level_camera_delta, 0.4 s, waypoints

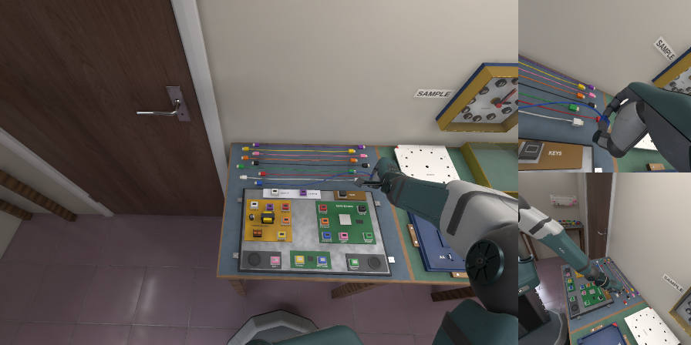R 362 682 399, -2 98 19, 45 -16 88, 3, tips 18 35 106, 18 59 107, 6 45 62. Base. Head 77 58. Camera 742, 0 85 52, 100 0 0

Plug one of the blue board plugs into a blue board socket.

R480487494532550551497t500511494i502489494m500499500 B500500500 E499500
